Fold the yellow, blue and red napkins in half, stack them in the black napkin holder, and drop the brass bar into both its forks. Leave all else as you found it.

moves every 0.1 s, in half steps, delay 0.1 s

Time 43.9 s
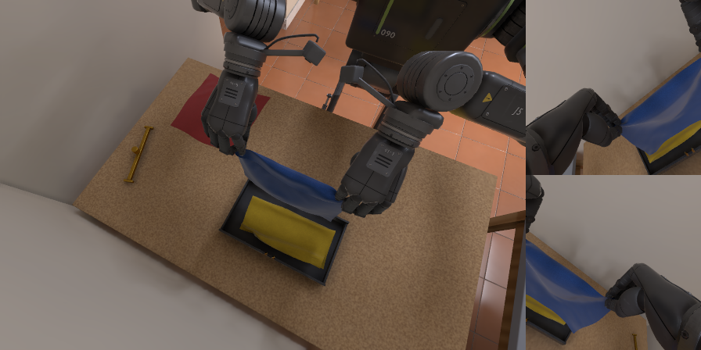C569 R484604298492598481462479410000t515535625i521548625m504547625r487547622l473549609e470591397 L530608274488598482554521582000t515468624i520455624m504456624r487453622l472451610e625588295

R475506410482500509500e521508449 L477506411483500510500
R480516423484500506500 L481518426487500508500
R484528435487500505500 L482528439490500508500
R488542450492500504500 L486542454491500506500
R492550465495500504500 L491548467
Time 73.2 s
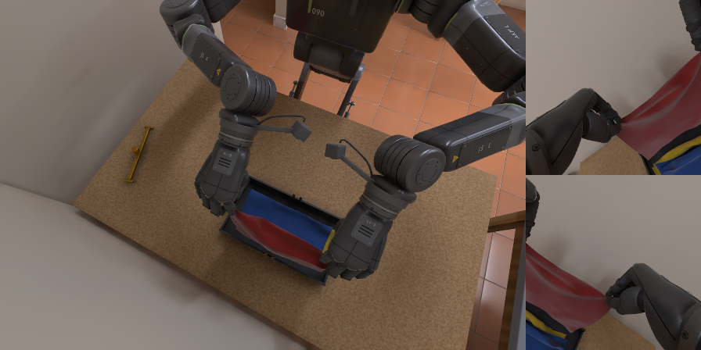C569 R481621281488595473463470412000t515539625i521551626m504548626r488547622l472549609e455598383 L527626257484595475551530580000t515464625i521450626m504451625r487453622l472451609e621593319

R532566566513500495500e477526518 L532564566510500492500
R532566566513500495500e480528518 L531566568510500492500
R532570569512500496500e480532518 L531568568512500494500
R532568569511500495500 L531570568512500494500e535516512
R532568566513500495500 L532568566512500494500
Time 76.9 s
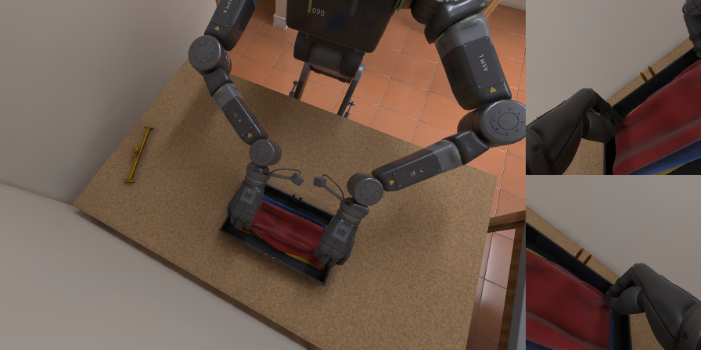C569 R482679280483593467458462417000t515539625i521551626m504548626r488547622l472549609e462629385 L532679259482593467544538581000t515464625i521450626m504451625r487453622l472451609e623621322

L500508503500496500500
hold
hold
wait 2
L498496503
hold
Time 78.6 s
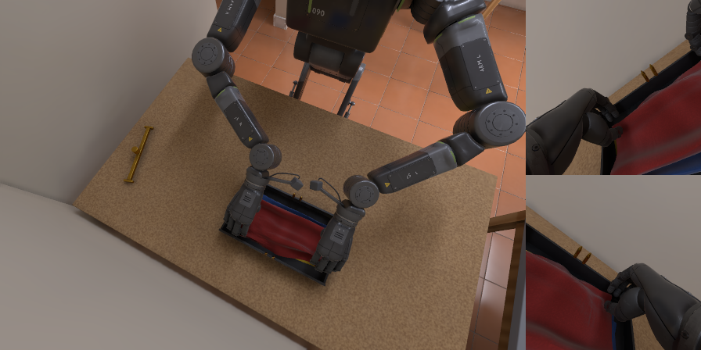C569 R481678278483593468457464417019t515530624i521564625m504564625r487564622l472566609e463628384 L531678257483593468543536583020t515471624i521436625m504435625r487435622l473433609e621620321

R497440500512500494500t500498500i500502500m500502500r500502500l500503500 L500442500512500494500i500498500m500498500l500498500
R497432500515500493500t500496500i500503500m500503500r500503500l500504500e495454487 L500432500515500493500t500503500i500497500m500497500r500497500l500497500e495444487
R497432500515500493500e496452485 L499432502515500493500e494444488
R499446502512500494500t500497500i500503500m500503500r500503500e499460487 L499444502512500494500t500503500i500498500m500498500r500498500l500498500
R500462503508500496500 L498460503508502496500
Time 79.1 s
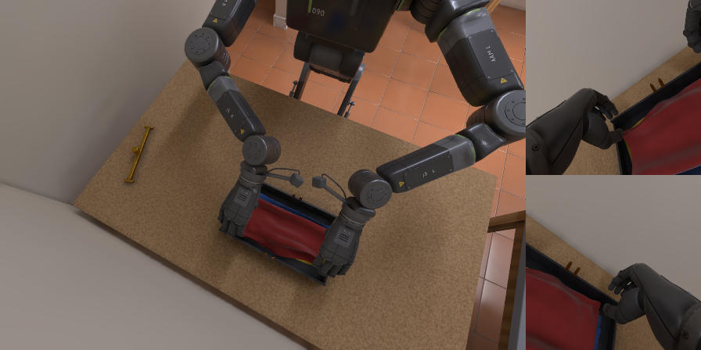C569 R481664278488597478455475414028t515525624i521569625m504569625r487569622l472571609e462618382 L531664257488597478545525586028t515475624i521432625m504431625r487431622l473429609e620609319

R500478503 L499478502i500499500
L499490502501500498500
hold
L498496503
hold
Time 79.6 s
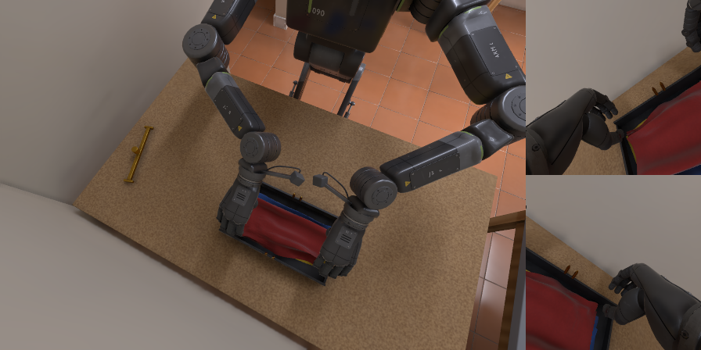C569 R481662278489597480455477414030t515525624i521569625m504570625r487570622l472571609e462617381 L531662257489597480545523586030t515476624i521431625m504431625r487431622l472429609e620607318

Rt500499500i500502500
Rt500491502i500511502m500506501r500495497l501499500
Rt500478502i501520502m501518502r501481485l503486495
Rt500469499i502529499m502529501r502470464l507470480
Rt500473497i502525497m502529499r502478454l506470462
Rm502519498r501492463l504485461
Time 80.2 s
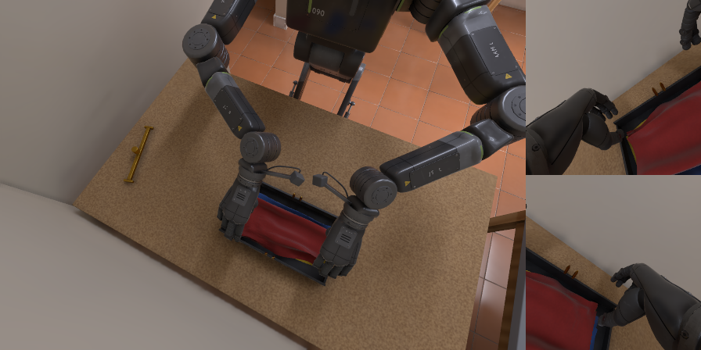C569 R481662278489597480455477414089t515495625i523600626m505598627r489540586l479541588e462617381 L531662257489597480545523586030t515476624i521431625m504431625r487431622l472429609e620607318

Rr501499484
Rl500501488
Rr500500498
R493496507t500505501i500495501m500495500r500501497l500500497 L504498505
R481496513501500498500t500510501i500489501m500489500 L509496508
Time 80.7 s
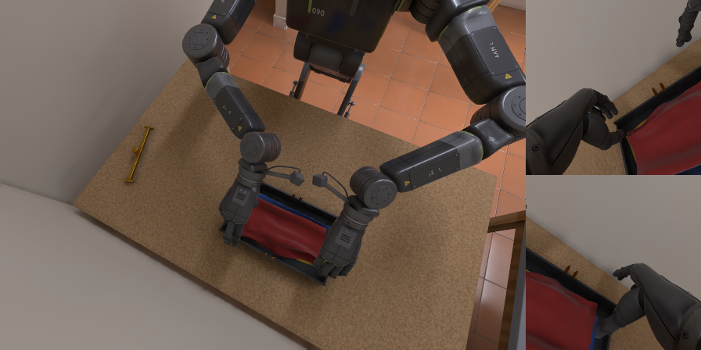C569 R481662278489597480455477414096t515489623i523604625m507605625r490540568l479539560e461617381 L531662257489597480545523586030t515476624i521431625m504431625r487431622l472429609e620607318

R461498529t500512501i500488501m500488500 L518494513
R440498544504498498500t500512500i500489500m500488500 L529492518
R420498559505496496500t500512500i500489500m500488500 L539490525501500498500
R408498565505496496500t500512500i500489500m500488500e424494564 L544490531
R402498571507496497500t500513500i500489500m500488500e424490571 L547488530503500500500
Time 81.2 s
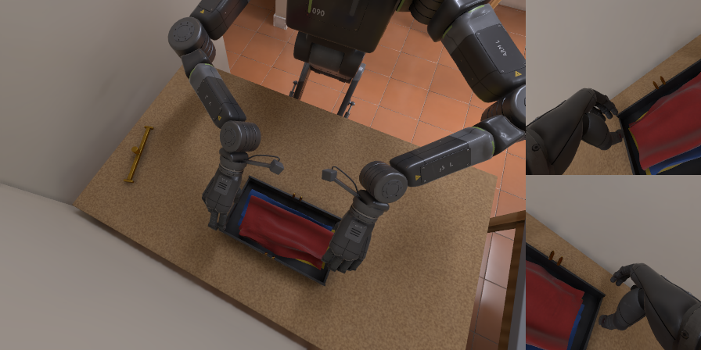C569 R467662289491598482456480412061t515509624i523585626m507585625r490540567l479539560e448617392 L539661261490597480546522586030t515476624i521431625m504431625r487431622l472429609e628606321

R398498573507496497500t500501500i501500500m500499500e429488575 L550490530
R398498573508496496500t501506500i500498500m500498500r500500498l500500499e435490576 L552490531
R396498572508496496500t500502500i500496500m500496500r500500499e442488577 L550490533501500498500
R399496571507496497500t500504500i500495500 L549490531
R396496572507496497500t500499500i500499500m500499500 L549490531
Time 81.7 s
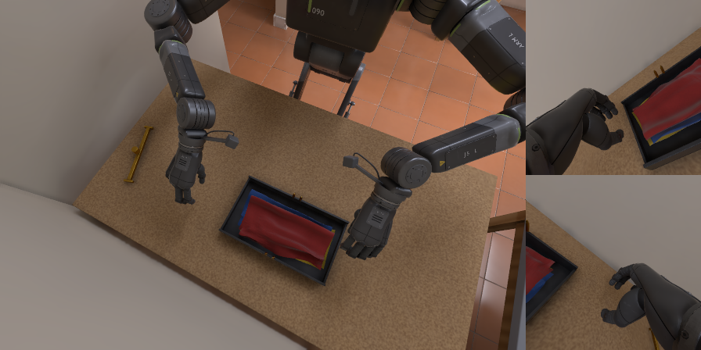C569 R443662306494599488459486410046t515516625i524577626m506577626r490540566l479539559e433614410 L551659268490598481545521587030t515476624i521431625m504431625r487431622l472429609e640604326

R398498573507496497500t500506499i500497499m500498499 L549490531503500500500
R399498571505496496500t500501500i500498500m500499500 L549490531
R398498573505496496500t500503500i500497500m500497500e471484570 L552490531
R398498573507496497500t500499500i500499500m500499500e476482566 L552490531501500498500
R400500570507496497500e482484558 L550490530
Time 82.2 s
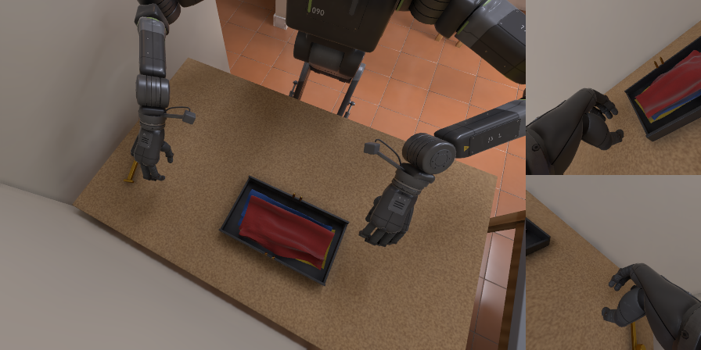C569 R419662323497600493462492408040t515519624i524575625m506575625r490540566l479539559e425611428 L563657275491598482545520587030t515476624i521431625m504431625r487431622l472429609e652603333

R402504568507496497500t500499500i500501500m500501500e485488553 L548490529504500498500
R407510564507498497500 L547490528
R412516563507498497500 L545492526
R420522559506498499500 L542492524
R425524555506496499500 L540492523
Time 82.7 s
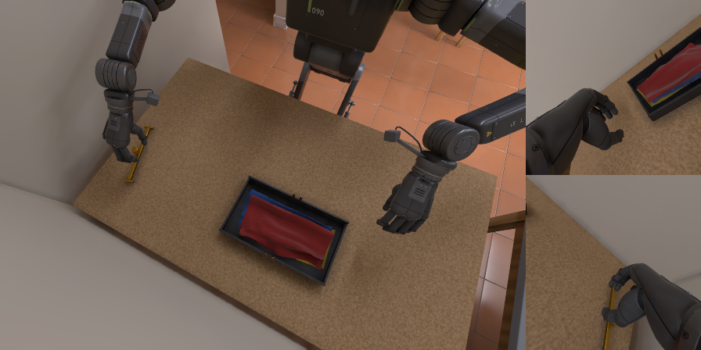C569 R397665339499600498464498407042t515518624i524575625m506575625r490540566l479539559e423610439 L574655281491598484546518587030t515476624i521431625m504431625r487431622l472429609e661601342

R435522548 L534492521
R452516535503498500500 L525494517501500498500
R471510521 L515496510
R488504511
R497500505500500500500
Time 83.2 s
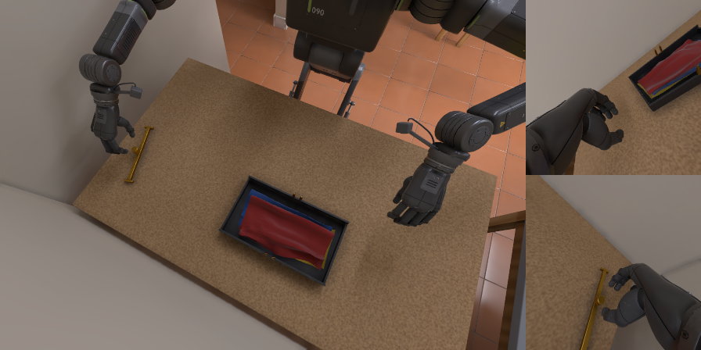C569 R386669346500600500465500406042t515518624i524575625m506575625r490540566l479539559e423612441 L579654284492598484546518587030t515476624i521431625m504431625r487431622l472429609e666600346

hold
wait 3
R501496498 L503500500
R504496498
hold
hold
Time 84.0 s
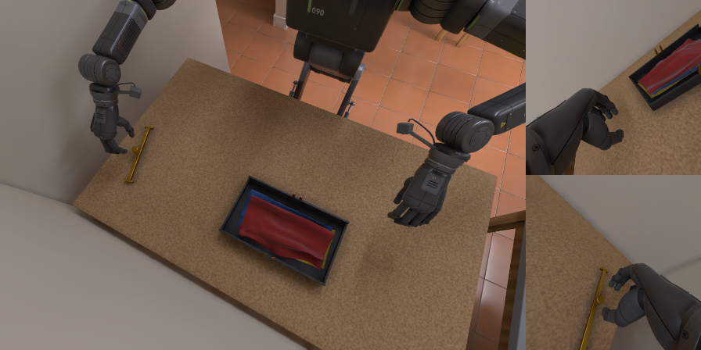C569 R387669346500600500465500406042t515518624i524575625m506575625r490540566l479539559e423612441 L579654284492598484546518587030t515476624i521431625m504431625r487431622l472429609e666600346

hold
R499514502
R499530502
R500546500
R500550500
R502546501
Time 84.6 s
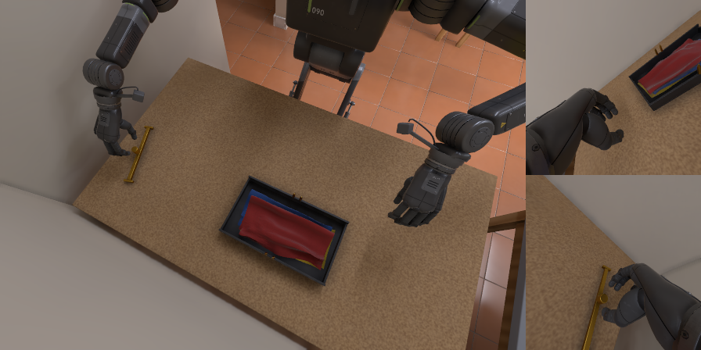C569 R386675346500600500465500406042t515518624i524575625m506575625r490540566l479539559e423615440 L579654284492598484546518587030t515476624i521431625m504431625r487431622l472429609e666600346

R502534501
R500518503
hold
hold
Rt500503500i500497500m500497500
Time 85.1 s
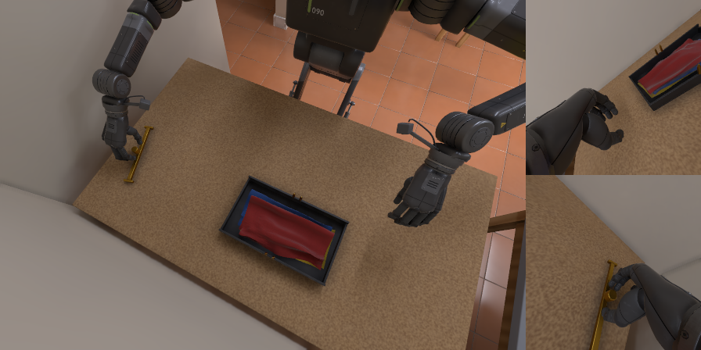C569 R387682346500600500465500406042t515518624i524575625m506575625r490540566l479539559e424617439 L579654284492598484546518587030t515476624i521431625m504431625r487431622l472429609e666600346

Rt500508500i500492500m500492500
Rt500512500i500488500m500488500
Rt500511500i500488500m500488500
Rt500510500i500495500m500495500
R500498500t500503500i500499500m500495500
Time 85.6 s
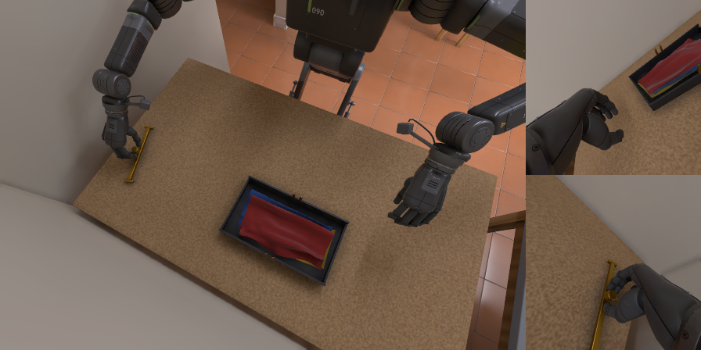C569 R387682346500600500465500406018t515530624i524564626m506562625r490540566l479539559e424617439 L579654284492598484546518587030t515476624i521431625m504431625r487431622l472429609e666600346

Rt500501499i500496499m500498499
Rt501509497i499491498m500495498r500501498l500500499
Rt502514495i498490497m499494497r500500497l501500497
Rr500500497
R502496501t502514495i499491497m500495498r500500497l501501497
R502484501t502514496r500500497
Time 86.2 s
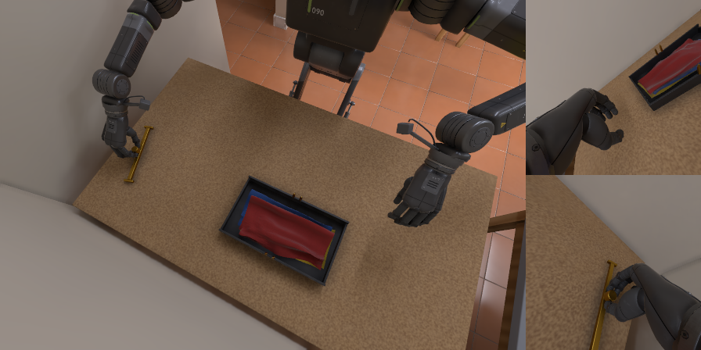C569 R386682346500600500465500406014t515532624i524562626m506559624r490540563l479539556e424617439 L579654284492598484546518587030t515476624i521431625m504431625r487431622l472429609e666600346

R502470501r500500497l500500498e495482504
R500450500t501515496i498490497r500500497l500500498
R500438503t502517495i497489497m499494498l500500498
R502440501t502519493i497488496r500501498l500501498
R502452501t503519493i497487496m499493497l500501498
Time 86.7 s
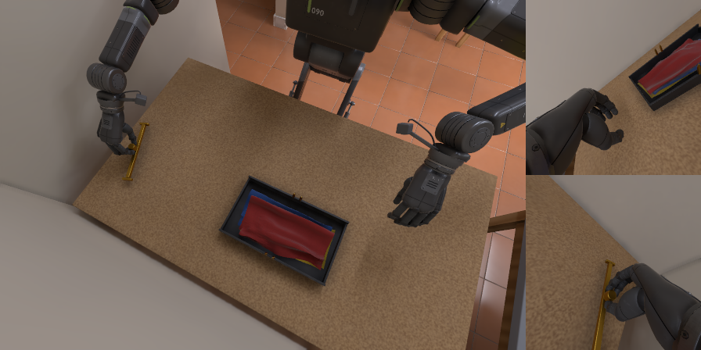C569 R386673346500600500465500406013t515533624i524562626m506559625r491540558l479540553e423613441 L579654284492598484546517587030t515476624i521431625m504431625r487431622l472429609e666600346

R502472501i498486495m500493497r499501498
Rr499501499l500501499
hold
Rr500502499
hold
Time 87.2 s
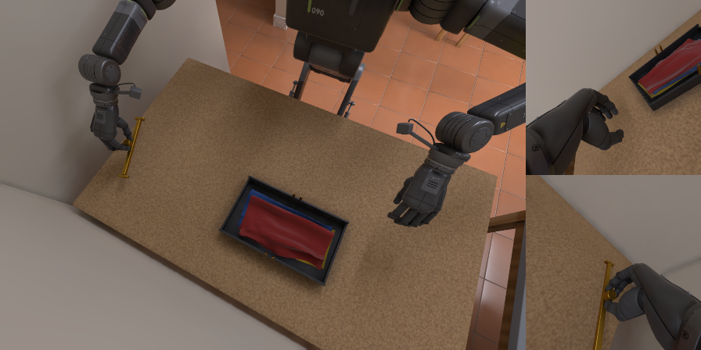C569 R386669346500600500465500406012t515533624i525562626m506558624r490542557l478541551e422612441 L579654284492598484546517587030t515476624i521431625m504431625r487431622l472429609e666600346

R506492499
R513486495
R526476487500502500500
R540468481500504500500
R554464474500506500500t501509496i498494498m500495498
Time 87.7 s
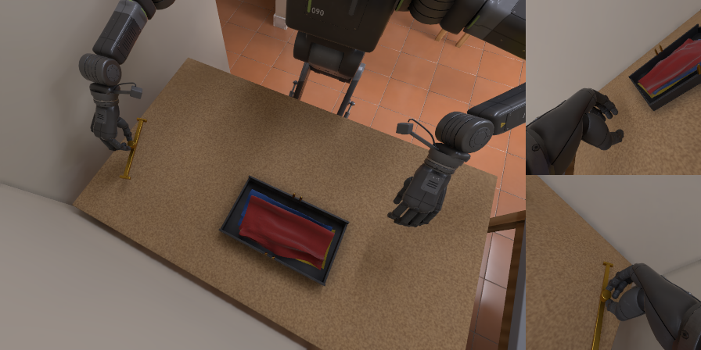C569 R389666344500600500464500407000t516545620i523553623m506553622r490543556l478542551e422611440 L579654284492598484546518587030t515476624i521431625m504431625r487431622l472429609e666600346

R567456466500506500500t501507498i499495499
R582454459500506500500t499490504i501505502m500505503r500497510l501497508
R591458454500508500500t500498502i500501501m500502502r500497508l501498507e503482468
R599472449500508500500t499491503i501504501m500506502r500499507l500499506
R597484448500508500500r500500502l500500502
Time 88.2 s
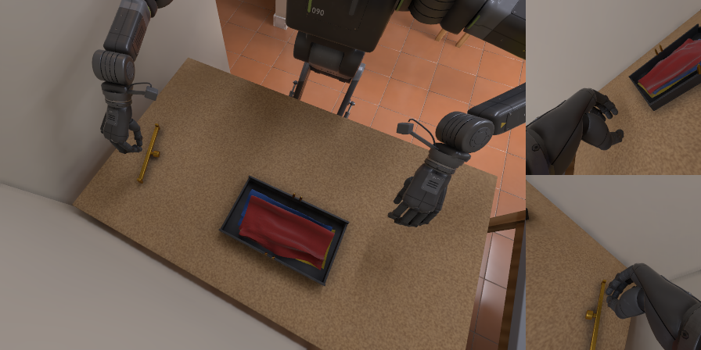C569 R407657335500600500459500409000t515541622i523556625m506555624r490540564l479539558e423607435 L579655284492598484546517587030t515476624i521431625m504431625r487431622l472429609e666601346

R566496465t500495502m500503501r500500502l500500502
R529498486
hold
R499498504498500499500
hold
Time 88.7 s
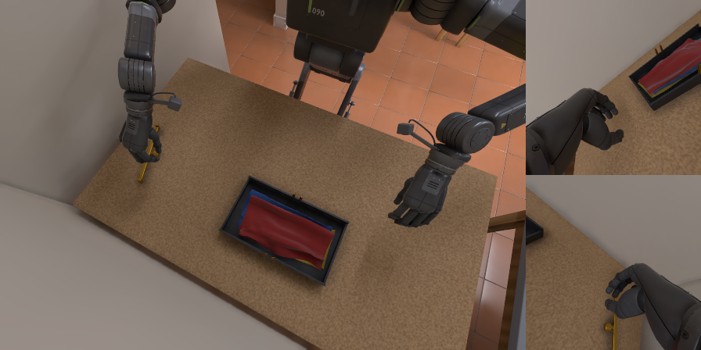C569 R418656329500600500457500410008t515535625i524558625m506558625r490540566l479539560e424608430 L579655284492598484546517587030t515476624i521431625m504431625r487431622l472429609e666601346

hold
Ri500502501
Rt499492502i499511503m500494495
Rt499476502i497527503m499484479
Rt500465501i495537500m499484462
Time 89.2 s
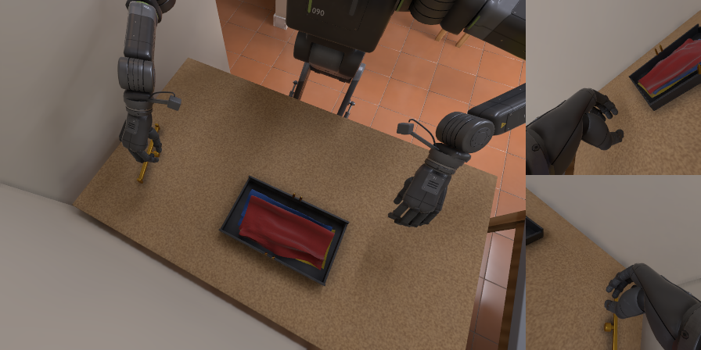C569 R418656329500600499457499410019t514526626i523571628m505550617r490540566l479539560e424608430 L579655284492598484546517587030t515476624i521431625m504431625r487431622l472429609e666601346

Rt501465498i492535496m500494459
Rt501474496i495521495m501500474
Ri496509497
Rm501501496
Ri499503499
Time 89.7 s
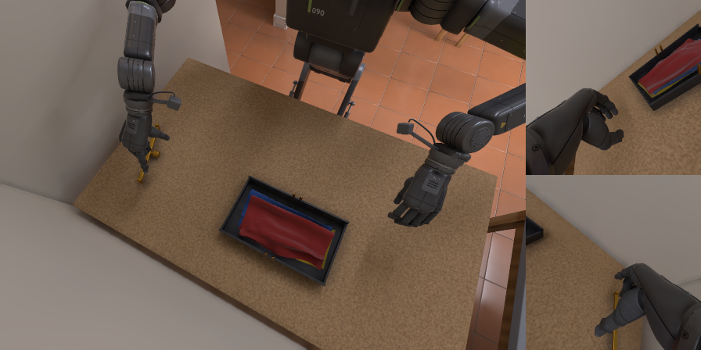C569 R418656329500600499457499410070t515488623i515605624m506543576r490540566l479539560e424608430 L579654284492598484546517587030t515476624i521431625m504431625r487431622l472429609e666601346

R498500503500498500500t500504501i500494501
R492506511499494502500t500510501i500489501
R480516522496488502500t500514501i500489501
R468528536494482501500t500513500i500488500
R455536547493476503500t500512500i500487500
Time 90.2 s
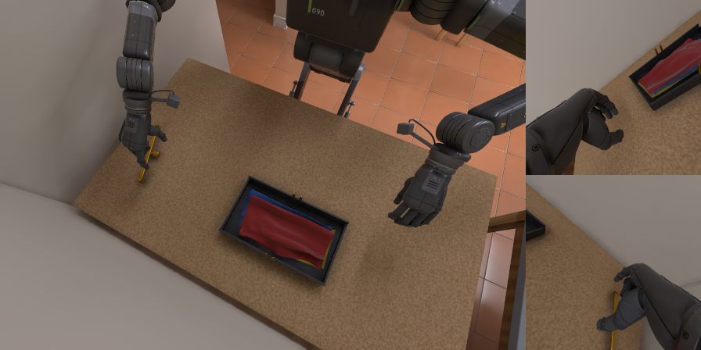C569 R415659332499600498463497407051t515502624i515592625m506544574r490540566l479539560e423609435 L579655284492598484546517587030t515476624i521431625m504431625r487431622l472429609e666601346

R451544553493472503500t500513500i500487500
R451548553493472503500t500513500i500487500
R455552547492474501500t500511500i500495500
R466552535494480501500t500502500i500495500
R481548521t500502500
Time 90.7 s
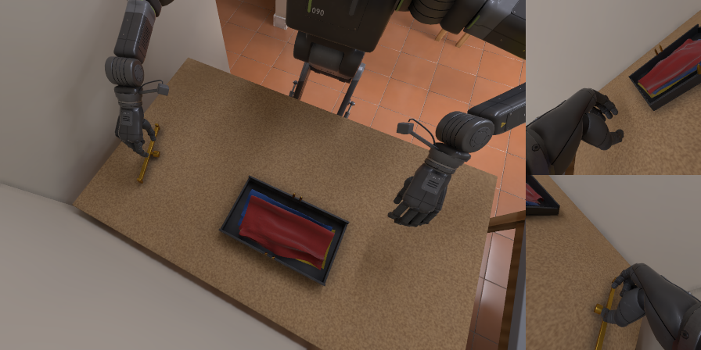C569 R404671343499600492483492402027t515518624i515576625m506544574r490540566l479539560e422613446 L579654284492598484546518587030t515476624i521431625m504431625r487431622l472429609e666601346

R494534508499496502500t500498500i500499500
R500520503t500507499i500494499m500500499r500500499l500500499
Rt500502500i500499500m499500500r499500500
Rt500508499i500493499m500500499r500500499
Rt500499500i500502500m500500501r500500501l501500500
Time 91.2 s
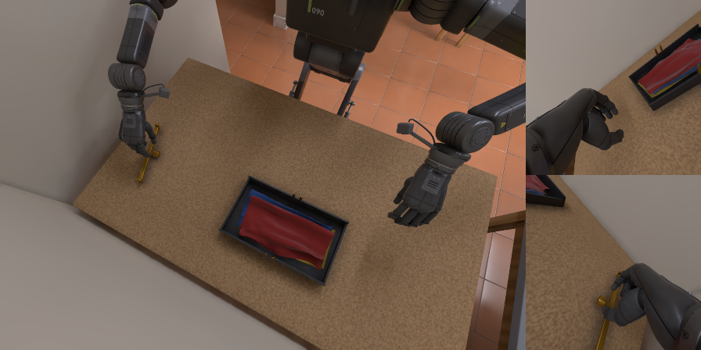C569 R403676344498600491485491401021t515522624i515571625m506544574r490540566l478539559e423615447 L579654284492598484546518587030t515476624i521431625m504431625r487431622l472429609e666601346

hold
R500504500m500500501
R500512500
R500522500
R500524500498500499500
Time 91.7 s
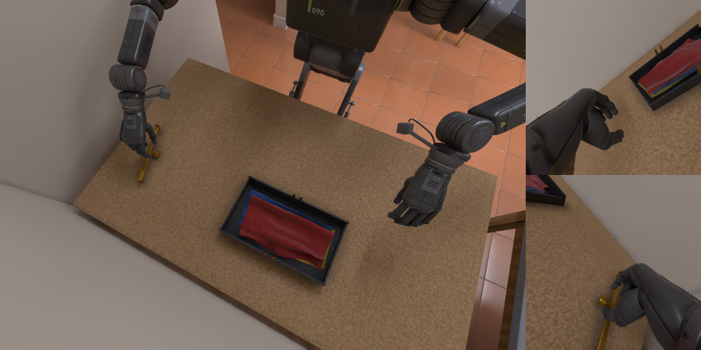C569 R403678344498600492485491401023t515520624i515573625m506544575r490540566l479539559e423616446 L579654284492598484546518587030t515476624i521431625m504431625r487431622l472429609e666601346

R500526500
R502526501
R500524500e501504491
R499522502
R499514502
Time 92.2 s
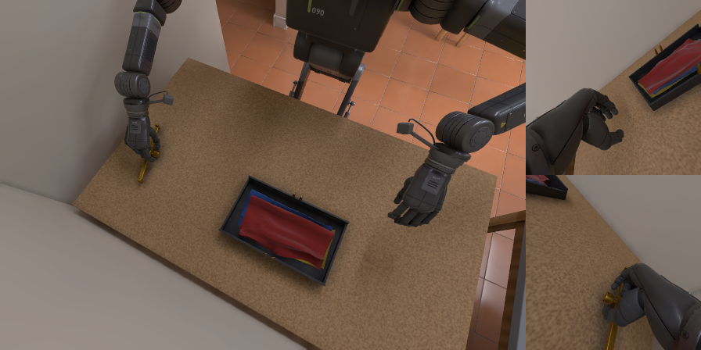C569 R403685344499600491485491402023t515520624i515573625m506544575r490540566l479539559e423617445 L579654284492598484546518587030t515476624i521431625m504431625r487431622l472429609e666600346

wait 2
Rt500502500
Rt500507500i500495500
Rt500512500i500490500
Rt500511500i500490500
Rt500506500i500493500
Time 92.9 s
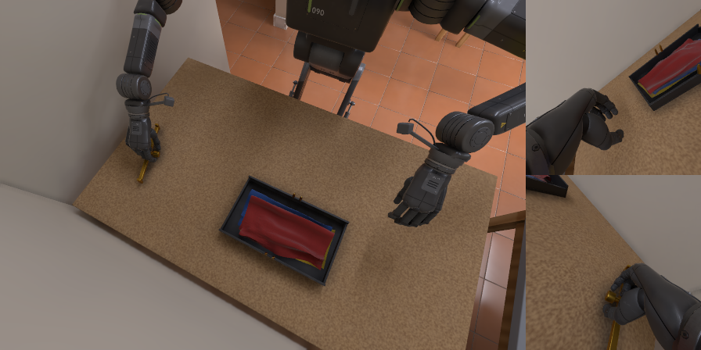C569 R403686344499600491485491402011t515529624i515567625m506544575r490540566l479539559e423618445 L579654284492598484546518587030t515476624i521431625m504431625r487431622l472429609e666600346

Rt500502499i500497499m500500499r500500499
Rt501509497i501492497m500500497r500500497l500500498
Rt501515495i502486495
Rm500500497r500500497l500500497
R499492502t501515496i502486496m500500497r500500497
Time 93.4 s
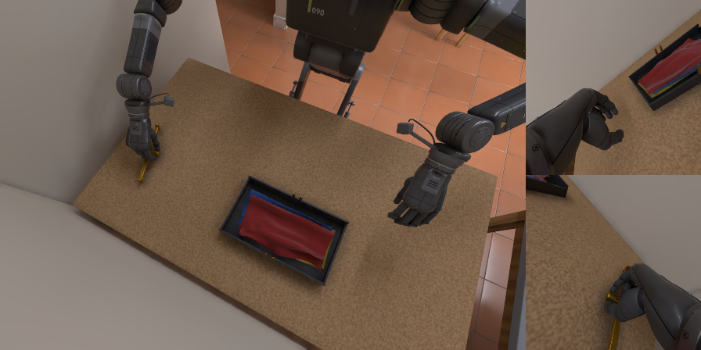C569 R403686344499600491485491402007t515532624i515563624m506544572r490540564l479539557e423618445 L579654284492598484546518587030t515476624i521431625m504431625r487431622l472429609e666600346

R494484501m500500497r500500497l501501498
R492476501m500500497r500500497l501501498
R489472502t501514495m500500497r500500497l500501498
R483474503
R481478503m500500497r500501497l500500498
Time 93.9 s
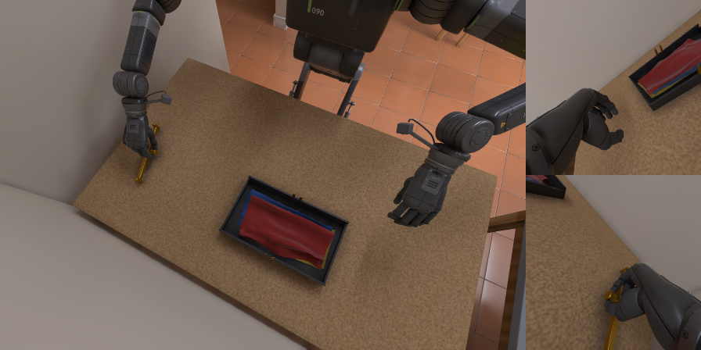C569 R401682344499600491485491402007t515532624i515563625m507544567r490540559l479541554e423617445 L579654284492598484546517587030t515476624i521431625m504431625r487431622l472429609e666600346

R478484504
R478488504m500500497l500501498
R478494504
R477498506m500501498r500501499l500501499
R477502506
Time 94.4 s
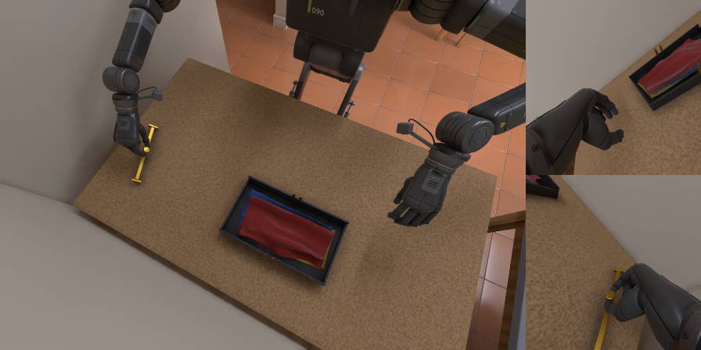C569 R396680345499600491485491402006t516532624i515563625m507544564r490541557l478542552e423617444 L579654284492598484546518587030t515476624i521431625m504431625r487431622l472429609e666600346

R478504504
R485504504r499502499
R493502503
hold
hold
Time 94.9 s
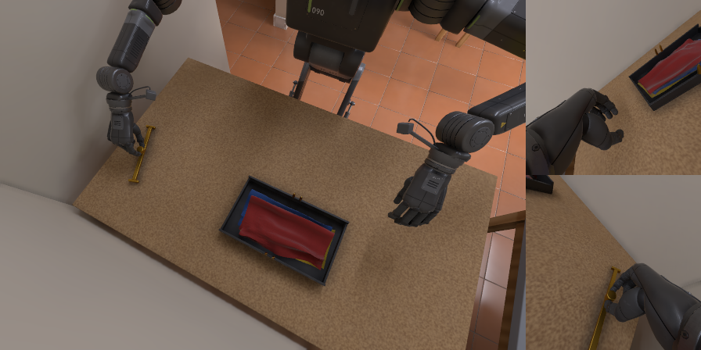C569 R392680346499600491485491402007t516533623i515563625m507545563r490543556l478542551e423617444 L579654284492598484546518587030t515476624i521431625m504431625r487431622l472429609e666600346

R503502500t500512497i502487496
Rt500505499i501495499
Rt501500500i500501500
Rt501499500
Rt500498500i500501500
